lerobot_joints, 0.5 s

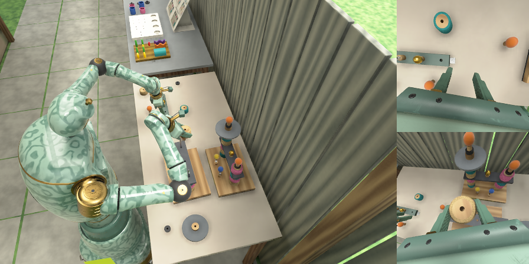R joints 82 19 -59 116 97 -140 120, 523 -49 336, 65 8 -76, 12 -99 0, 54. L joints 102 55 -111 97 104 -74 41, 539 314 133, 18 -3 -98, -39 -92 -4, 48. Torso joints 306. Base. Camera 220 -763 1309, 29 55 -79, 89 -46 0
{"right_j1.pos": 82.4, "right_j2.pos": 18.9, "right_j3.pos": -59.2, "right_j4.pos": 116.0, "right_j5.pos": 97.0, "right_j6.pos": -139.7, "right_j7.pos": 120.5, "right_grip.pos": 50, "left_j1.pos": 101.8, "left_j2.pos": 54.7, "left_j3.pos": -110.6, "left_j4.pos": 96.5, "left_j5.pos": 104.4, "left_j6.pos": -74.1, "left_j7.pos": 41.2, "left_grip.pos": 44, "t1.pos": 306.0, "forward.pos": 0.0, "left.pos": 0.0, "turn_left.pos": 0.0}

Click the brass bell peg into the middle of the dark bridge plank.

{"right_j1.pos": 85.9, "right_j2.pos": 11.7, "right_j3.pos": -59.3, "right_j4.pos": 111.9, "right_j5.pos": 98.1, "right_j6.pos": -138.2, "right_j7.pos": 117.2, "right_grip.pos": 38, "left_j1.pos": 97.0, "left_j2.pos": 57.8, "left_j3.pos": -108.2, "left_j4.pos": 78.1, "left_j5.pos": 106.0, "left_j6.pos": -67.5, "left_j7.pos": 38.2, "left_grip.pos": 44, "t1.pos": 305.8, "forward.pos": 0.0, "left.pos": 0.0, "turn_left.pos": 0.0}
